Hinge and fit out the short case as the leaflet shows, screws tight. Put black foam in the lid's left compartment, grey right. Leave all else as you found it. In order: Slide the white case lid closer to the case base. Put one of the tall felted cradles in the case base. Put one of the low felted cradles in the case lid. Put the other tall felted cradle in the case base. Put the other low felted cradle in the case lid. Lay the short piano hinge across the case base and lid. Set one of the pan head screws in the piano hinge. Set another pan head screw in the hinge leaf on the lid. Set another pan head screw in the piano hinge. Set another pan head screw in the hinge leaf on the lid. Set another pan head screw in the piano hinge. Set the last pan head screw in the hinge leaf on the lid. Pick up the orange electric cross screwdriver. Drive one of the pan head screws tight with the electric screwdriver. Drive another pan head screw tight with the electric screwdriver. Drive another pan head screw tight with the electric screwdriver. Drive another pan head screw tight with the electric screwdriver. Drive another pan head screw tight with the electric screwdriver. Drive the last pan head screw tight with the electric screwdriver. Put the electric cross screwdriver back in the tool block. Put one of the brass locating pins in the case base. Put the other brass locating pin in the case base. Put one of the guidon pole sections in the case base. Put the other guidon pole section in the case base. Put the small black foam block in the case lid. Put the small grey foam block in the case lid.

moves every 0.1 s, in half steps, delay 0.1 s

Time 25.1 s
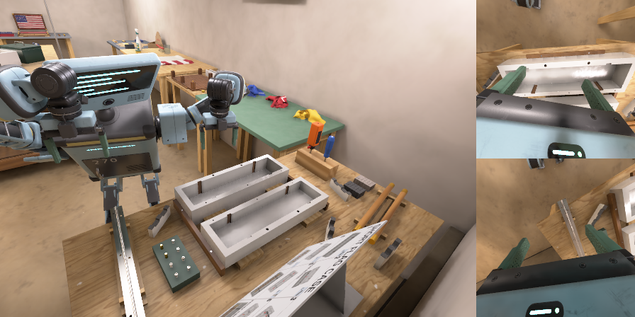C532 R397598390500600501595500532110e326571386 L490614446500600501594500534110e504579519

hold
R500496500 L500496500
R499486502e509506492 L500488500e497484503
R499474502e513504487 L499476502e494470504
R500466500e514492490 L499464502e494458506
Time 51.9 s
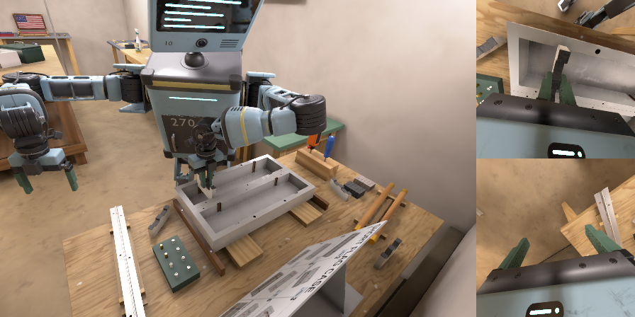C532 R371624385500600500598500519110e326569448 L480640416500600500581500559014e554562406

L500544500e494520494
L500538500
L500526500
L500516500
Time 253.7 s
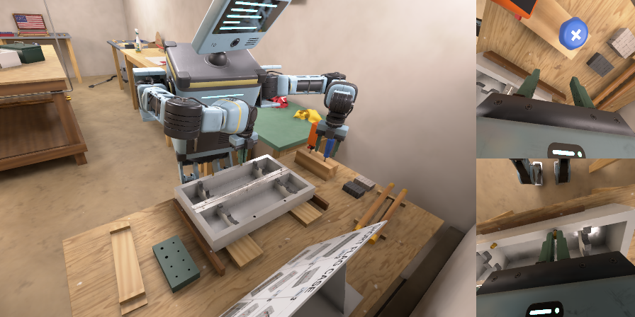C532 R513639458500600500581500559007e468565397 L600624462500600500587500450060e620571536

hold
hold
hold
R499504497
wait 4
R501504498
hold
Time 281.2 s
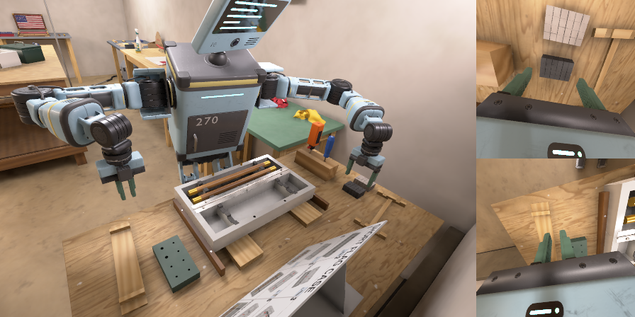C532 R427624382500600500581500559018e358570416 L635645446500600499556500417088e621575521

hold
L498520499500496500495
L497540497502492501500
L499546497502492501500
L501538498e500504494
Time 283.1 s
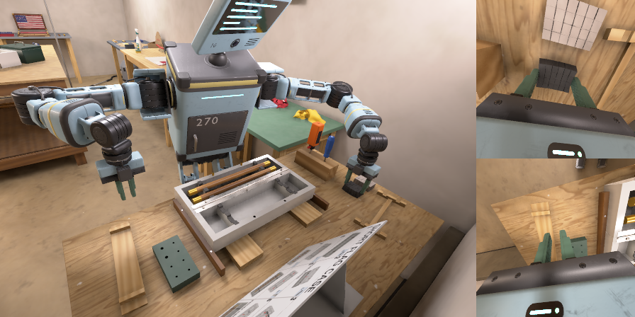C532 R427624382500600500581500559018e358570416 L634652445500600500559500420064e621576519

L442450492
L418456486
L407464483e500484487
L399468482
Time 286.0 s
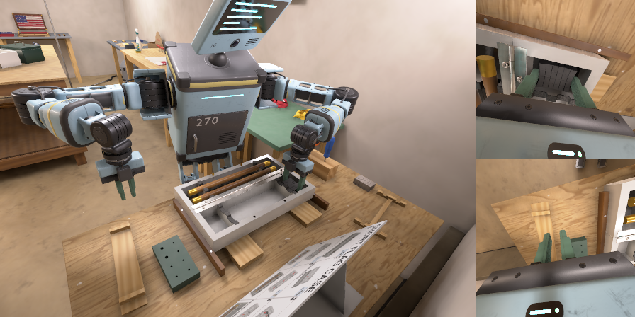C532 R427624382500600500580500559018e358570416 L564648433500600500559500419064e615576489

hold
hold
L502502501500500500513
hold
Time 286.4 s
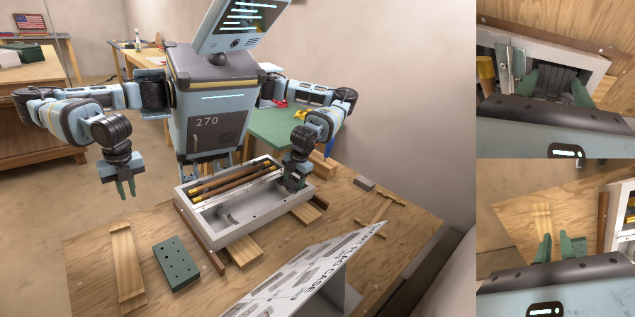C532 R427624382500600500581500559018e358570416 L564648433500600500559500419072e615576489

hold
hold
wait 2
L500476500
L500450500
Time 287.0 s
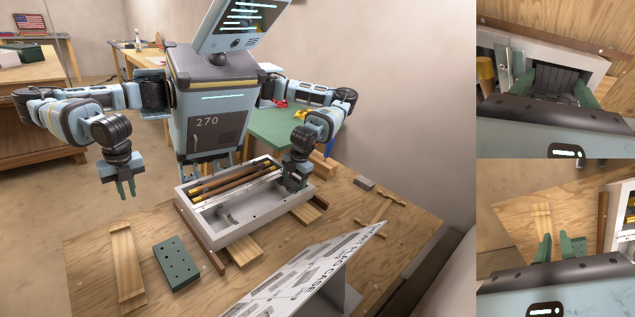C532 R427624382500600500580500559018e358570416 L564646433500600500559500419077e616576489

L506442500
L517448499499500502503
L542462499499500504500
L572476498496500505504e515488553
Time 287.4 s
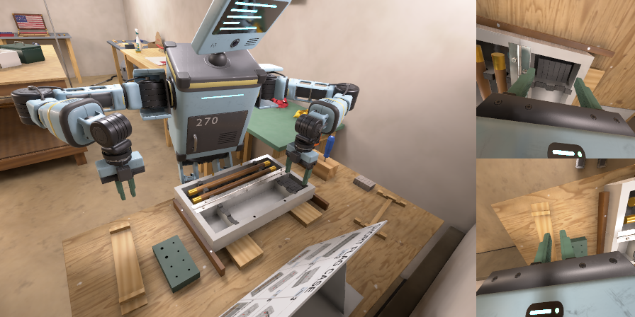C532 R427624382500600500581500559018e358570416 L569635433499600499559500419080e617571494

L589490499496500505500e516494562
L597498500496500505500e514502561
L600504503496500505500e511508556
L601502507496500507504e508506553
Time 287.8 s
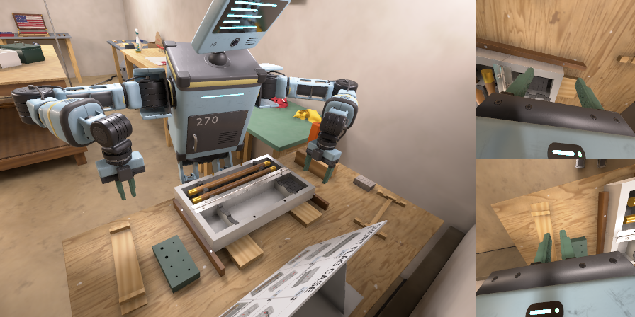C532 R427624382500600500581500559018e358570416 L589634433495600496559500419082e620571507

L599502513494498506500
L598502517494498504500
L596504522496500505500
L596502527496500505500
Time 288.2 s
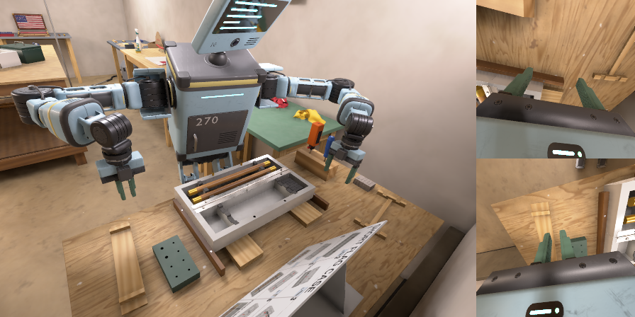C532 R427624382500600500581500559018e358570416 L611635436489599493559501419086e621573517

L594502534494500504500
L592502540494500504503
L588502545496500505500
L585504548497500503500e498496527
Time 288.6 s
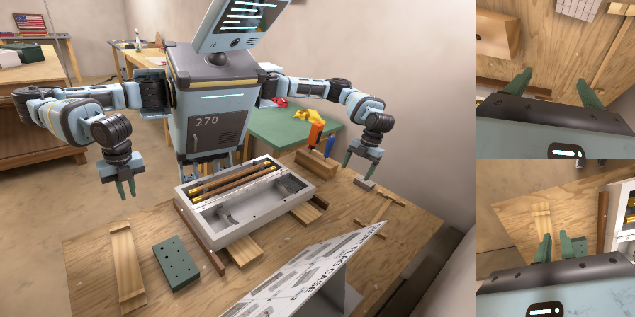C532 R427624382500600500581500559018e358570416 L631635445485598490559501419089e621574525

L584504552495500503500
L582506552494500504500
L567522547496500505500
L552528535497498503500
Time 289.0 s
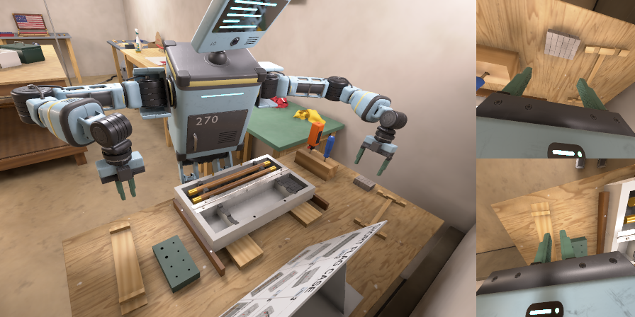C532 R427624382500600500581500559018e358569416 L649638456481597487559500419089e621574530

L529534520
L511536506500500500500
L501524498
L498510499
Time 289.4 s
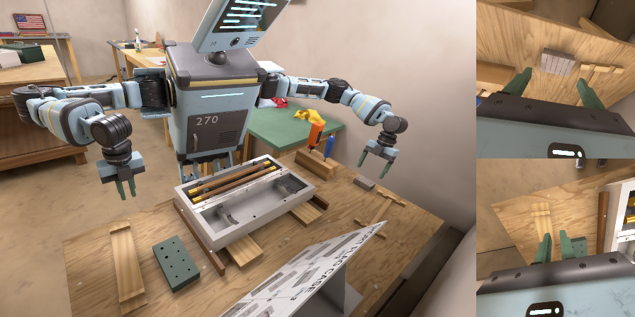C532 R427624382500600500581500559018e358569416 L653645459480597486559501420089e621576529

hold
L500500500
hold
hold
L499522497500500500494
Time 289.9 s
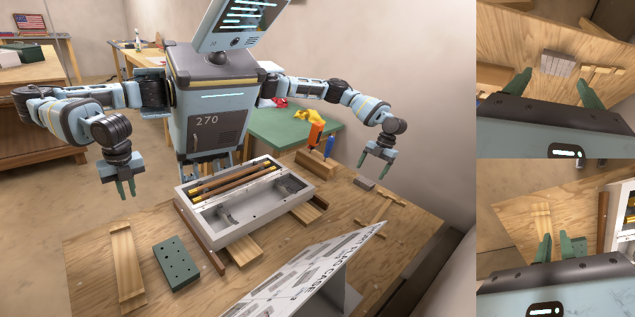C532 R427624382500600500581500559018e358569416 L652645458481597486560500420089e621576529

L499542497
L498546499
L500538500
L500528500
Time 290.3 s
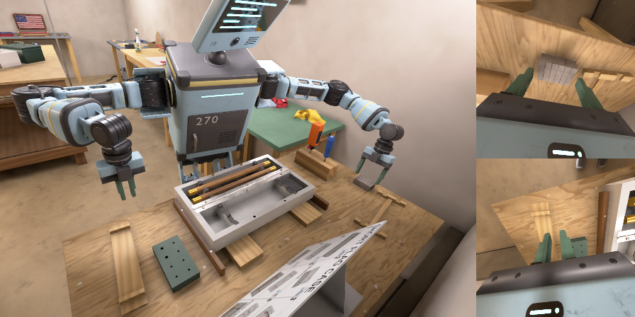C532 R427624382500600500581500559018e358569416 L652654458480597486559500420083e621579527

L500520500
L500510500
hold
hold
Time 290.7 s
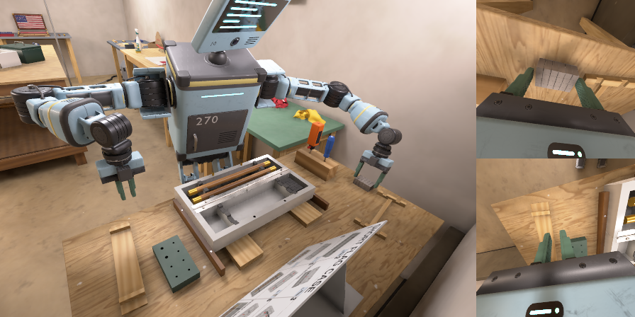C532 R427624382500600500581500559018e358569416 L652656458480597486559500420083e621580527

L500500500500500500480
hold
hold
hold
hold
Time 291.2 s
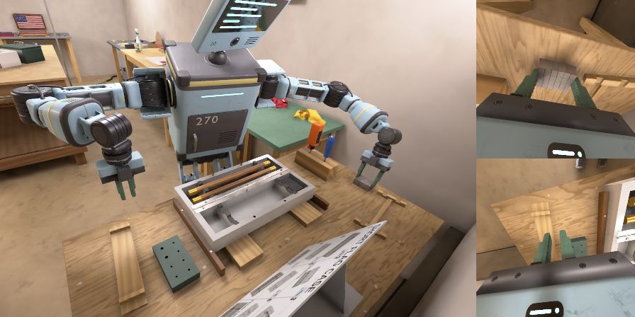C532 R427624382500600500581500559018e358569416 L652656458480597486559500420063e621580527

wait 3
L498474499
L494446498
L476432488
L454436479e498476518
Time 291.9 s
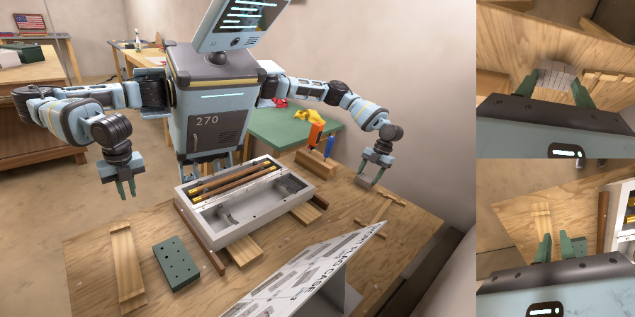C532 R427624382500600500581500559018e358569416 L651649458481597486560500420063e621577529

L433448468
L416462460
L410474454
L406482453
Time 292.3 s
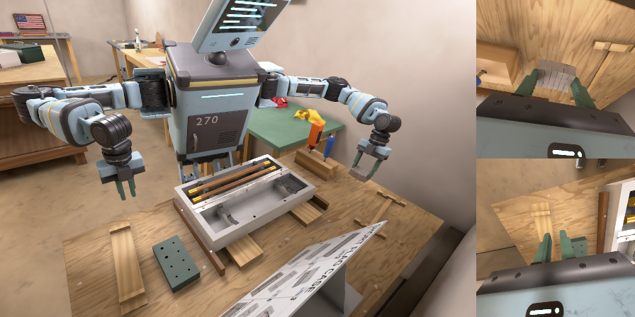C532 R427624382500600500581500559018e358569416 L635638450481597486560500420063e621574530

L406488453
L406492453e503492470
L405492455
L406490453
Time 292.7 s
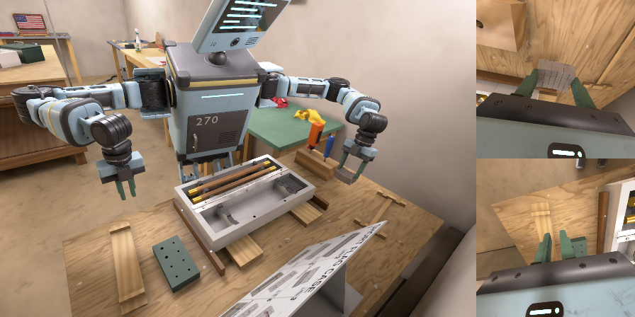C532 R427624382500600500580500559018e358570416 L614636440481597486560500420063e621573524

L406490453
L405492455
L406492453e495490436
L406492453
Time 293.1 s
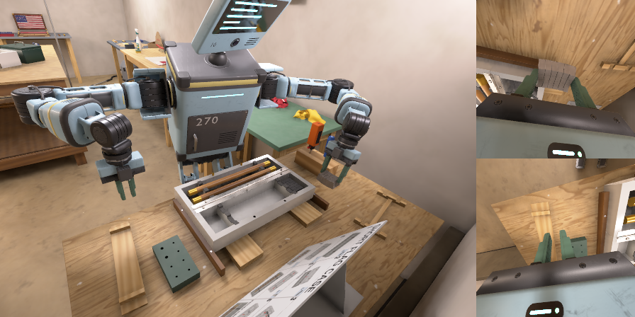C532 R427624382500600500580500559018e358570416 L594634430481597485560500420063e621573511

L406490453
L406492453
L406490453502502501500e478490417
L406490453e472488416
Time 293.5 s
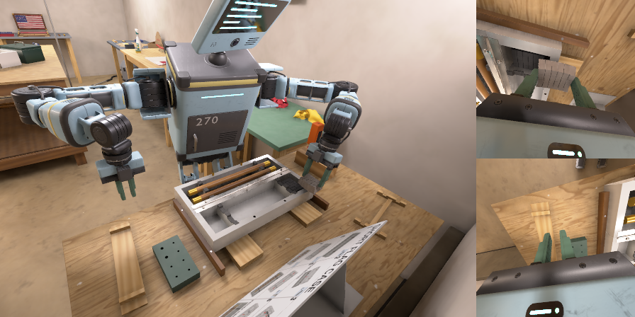C532 R427624382500600500581500559018e358570416 L572632420481597486560500420063e617571494

L406490453e467490418
L406492453e461492418
L406490453e455492418
L406490453e450494421
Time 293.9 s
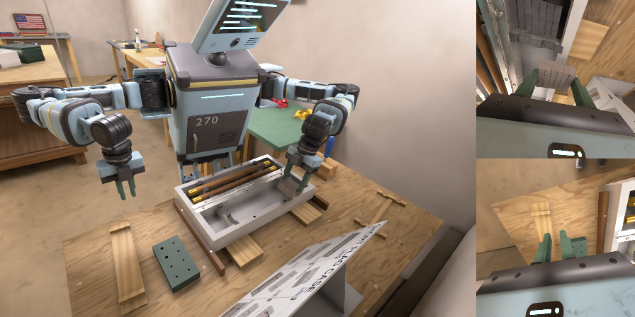C532 R427624382500600500581500559018e358570416 L551630409481597486559500419063e608569476

L406490453e445494423
L406490453e438492425
L406492453e434492431
L406490453
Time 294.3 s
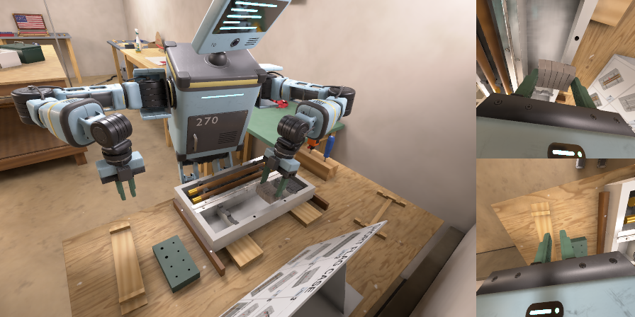C532 R427624382500600500581500559018e358570416 L530628399481597486559500419063e594567459

L406492453
L408492454
L406492453
L408494454e410496454
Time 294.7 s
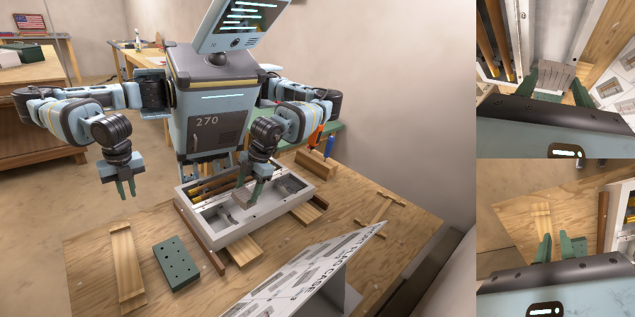C532 R427624382500600500581500559018e358570416 L509626389481597486559500419063e576568446

L420508460e419500464
L438520470
L468534483
L490534493
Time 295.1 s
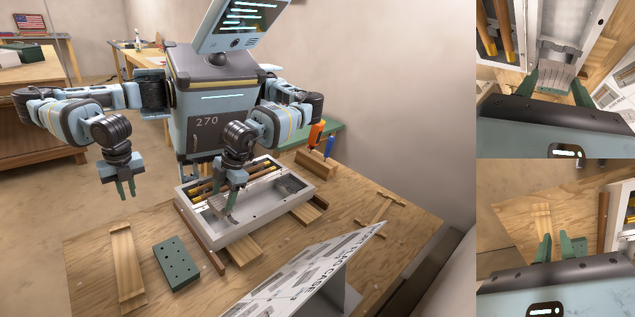C532 R427624382500600500580500559018e358570416 L493628382481597486559500419063e562570440

L500526500
L500510500
hold
L500502500
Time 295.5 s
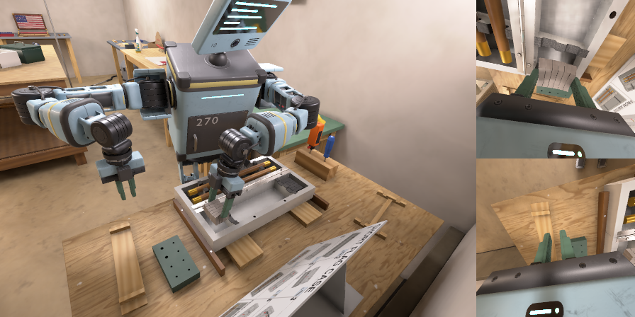C532 R427624382500600500580500559018e358570416 L493633381481597486559500419063e561572440

hold
hold
hold
L501514503
L503528505
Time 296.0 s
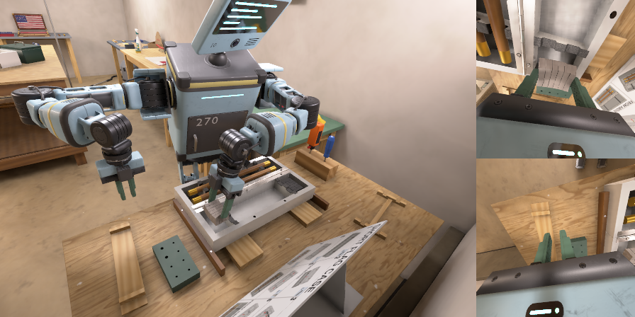C532 R427624382500600500581500559018e358570416 L493634381481597486559500419063e562572440

L501542504
L502546501
L500550500e496522501
L500546500e496518501
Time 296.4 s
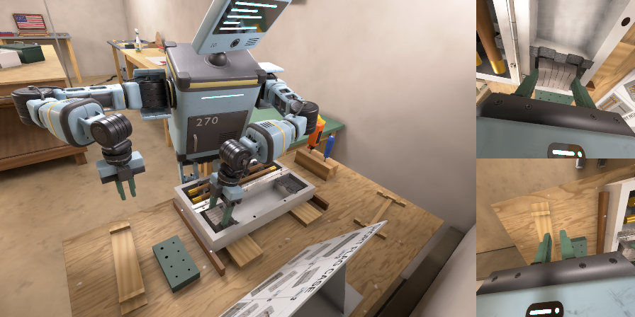C532 R427624382500600500581500559018e358570416 L493644382480597486559500419063e562578440

L500534500
L500520500
L500506500
hold
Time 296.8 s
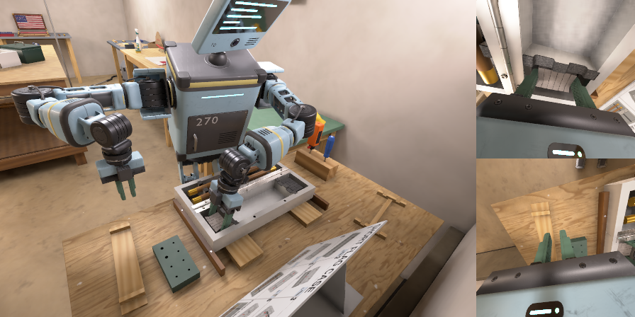C532 R427624382500600500581500559018e358570416 L493648382480597486559500419063e561580440

L500504500
hold
hold
L500502500500500500513
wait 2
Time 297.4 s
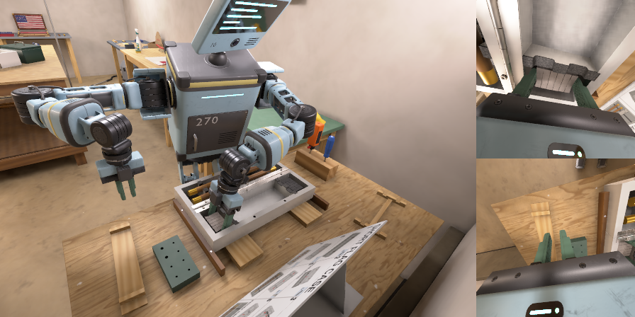C532 R427624382500600500580500559018e358570416 L493649382480597486559500419076e561580440

hold
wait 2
L498476499
L499452502
L507440504
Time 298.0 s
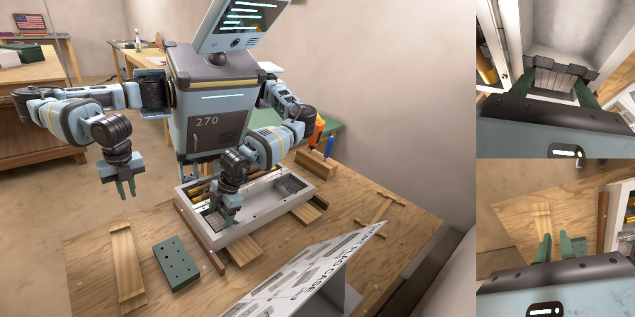C532 R427624382500600500581500559018e358570416 L493645382480597486559500419076e562578440

L520444511501500498500
L545456523503500497500e543466516
L568470537503500497500e565470527
L584482546503500497500e577478535
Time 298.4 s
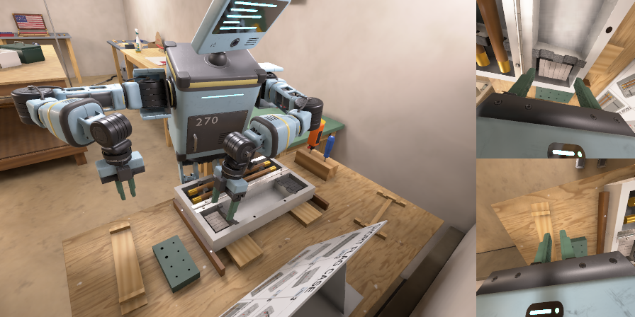C532 R427624382500600500581500559018e358570416 L500634386482597487559500419076e571571444

L589490550504500495500
L590492552504500495500
L591492550504500495500
L591494550504500495500e568488555
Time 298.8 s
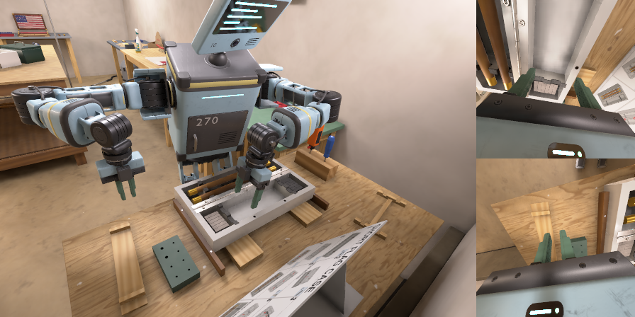C532 R427624382500600500580500559018e358570416 L520632396485598488559499419076e589568454

L591494550506500496500e563488558
L591492550506500496500e561490564
L591494550504500495500e558492567
L589492550504500495500e553492570
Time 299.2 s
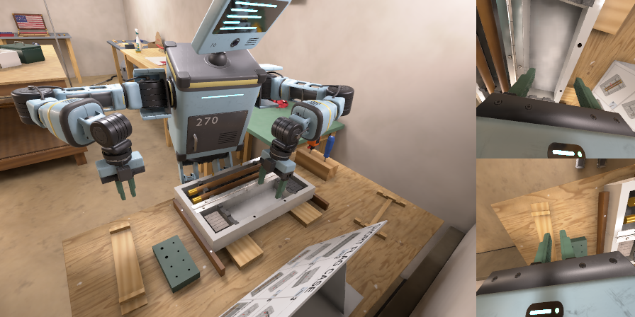C532 R427624382500600500581500559018e358570416 L540630407489599491559500419076e603566468

L591492550504500495500e548494572
L591492550504500495500e545498575
L591494550506500496500e541500576
L590492548e534498576
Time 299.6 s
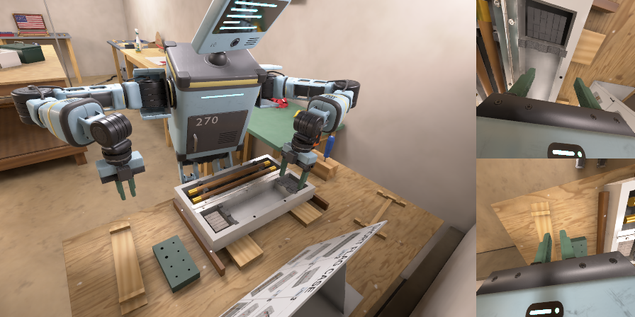C532 R427624382500600500581500559018e358570416 L560629418492599494559500419076e613565485

L589492550504500495500e530498577
L591494550504500495500e524502575
L591492550504500495500e520502576
L591492550504500495500e515502572
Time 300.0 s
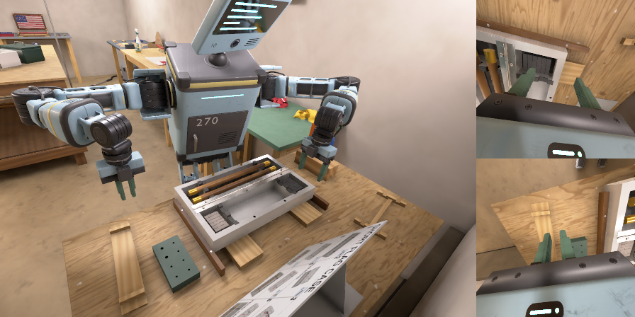C532 R427624382500600500581500559018e357570416 L581627429495600496559500419076e619565502

L589494550504500495500e512506569
L584494546504500495500e508506561
L577492541e504504554
L561494532501500496500
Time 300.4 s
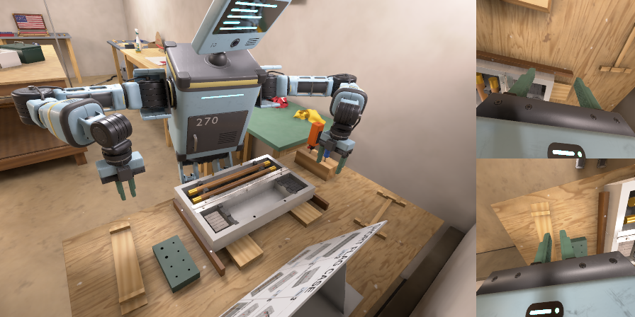C532 R427624382500600500581500559018e358570416 L600625439498600499559500419076e621567516

L541498522
L522500511
L509500505503500499500
hold
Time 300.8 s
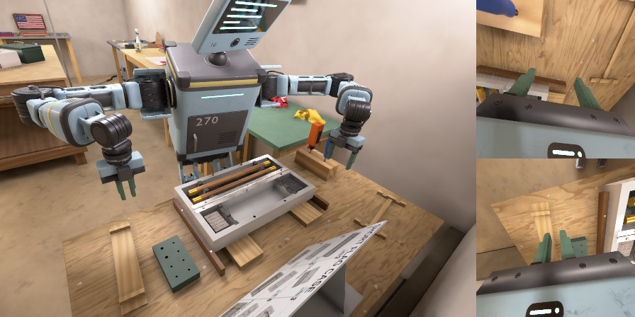C532 R427624382500600500581500559018e358570416 L608625444500600499559500419076e621567520

hold
hold
hold
hold
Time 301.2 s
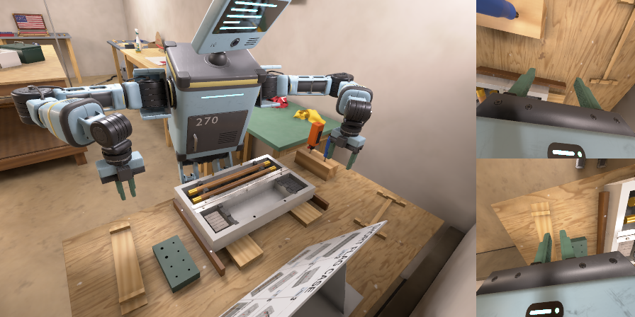C532 R427624382500600500581500559018e358570416 L608625444500600500559500419076e621567520

hold
hold
hold
hold
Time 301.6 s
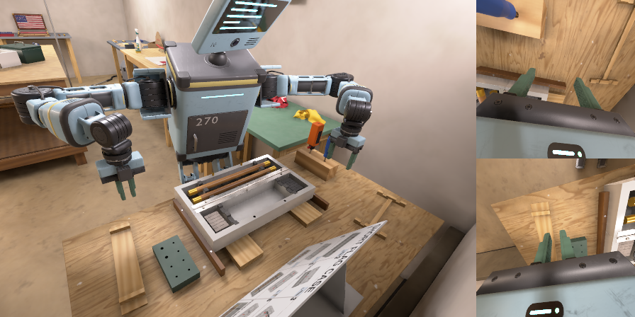C532 R427624382500600500580500559018e358570416 L608625444500600500559500419076e621567520

hold
hold
hold
hold
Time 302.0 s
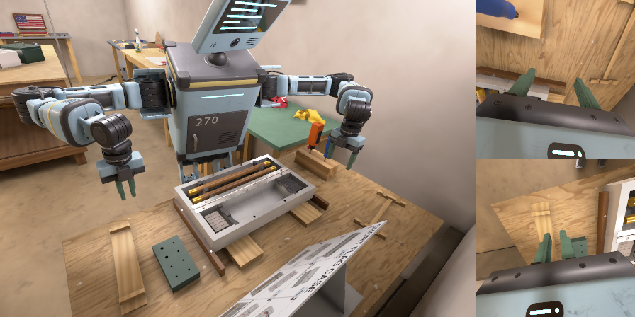C532 R427624382500600500580500559018e358570416 L608625444500600500559500419076e621567520

done
